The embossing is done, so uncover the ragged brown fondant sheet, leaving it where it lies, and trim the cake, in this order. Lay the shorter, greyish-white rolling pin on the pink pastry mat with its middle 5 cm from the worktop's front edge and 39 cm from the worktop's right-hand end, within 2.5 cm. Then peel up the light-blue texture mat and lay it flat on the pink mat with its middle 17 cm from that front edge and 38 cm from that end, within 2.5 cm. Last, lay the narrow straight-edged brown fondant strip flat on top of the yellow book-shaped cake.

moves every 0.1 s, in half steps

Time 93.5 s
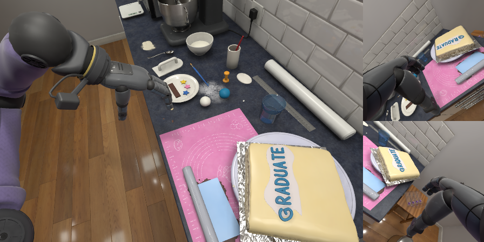C553 R511585222499600500595501531082t517489604i526592607m507592607e519545145 L472574316500600501405500469083t517511604i526408607m507408607e386566326

R499498496 L497498497t500499500i500501500m500501500
L501504491t500496501i500505500m500505500
L509514482
L519530468t500494501i500505500m500505500
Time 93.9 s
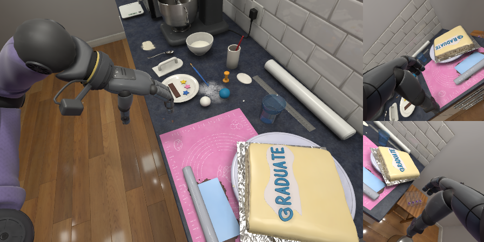C553 R511585222499600500595501531082t517489604i526592607m507592607e519545145 L474576314500600500405500468080t517508605i526412607m507412607e386566326

L527548455t500496501i500501500m500501500
L532560445t500492501i500503500m500501500
L537566439t500499500i500501500
L540568436t500494501i500505500m500503500
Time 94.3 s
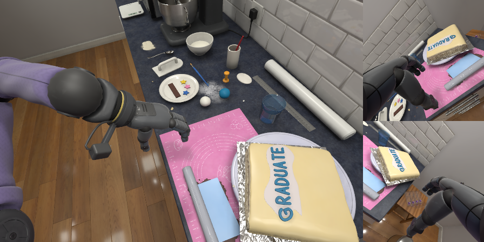C553 R511585222499600500595501531082t517489604i526592607m507592607e519545145 L482590302500600501405500469072t517502606i526414607m507414607e389557324

L540568436499502498500t500501500i500501500m500501500
L542568435t500502500i500501500m500501500
L542570435t500503499
L538566439
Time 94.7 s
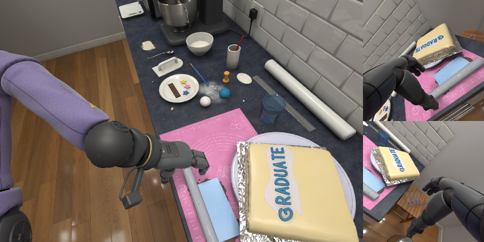C553 R511585222499600500595501531082t517489604i526592607m507592607e519545145 L491606289500600501405500470072t517503606i526416607m507416607e403543321

L535558446500502500500
L527546455
L519532468
L509516482497500499500
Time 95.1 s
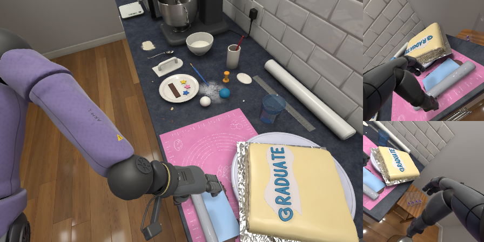C553 R511585222499600500595501531082t517489604i526592607m507592607e519545145 L496616280500600501404500471072t517503605i526416607m507416607e420538317

L502504493
hold
L499496498
Lt500499500i500501500m500501500
L499506496t500494500i500505500m500505500
